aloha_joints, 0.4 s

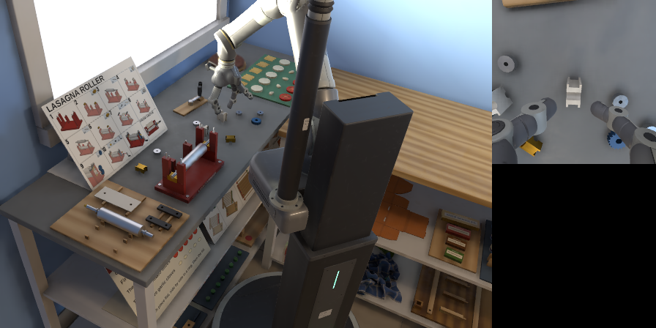R joints 7 38 19 98 -30 55 69, 628 68 928, 0 0 -100, 42 -91 0, 43, tips 0 -35 176, 30 125 157, 0 32 178, -30 123 159. Torso joints 778. Base. Camera -822 657 1870, 71 -35 -62, -38 -92 8
[0.128, 0.662, 0.327, 1.705, -0.527, 0.955, 1.209, 0.29, 0.000, -0.035, 0.176, 0.030, 0.125, 0.157, 0.000, 0.032, 0.178, -0.030, 0.123, 0.159, 0.778, 0.000, 0.000, 0.000]

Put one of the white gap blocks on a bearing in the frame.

[0.125, 0.671, 0.324, 1.706, -0.527, 0.944, 1.214, 0.22, 0.000, -0.030, 0.176, 0.030, 0.125, 0.157, 0.000, 0.026, 0.177, -0.030, 0.125, 0.156, 0.778, 0.000, 0.000, 0.000]
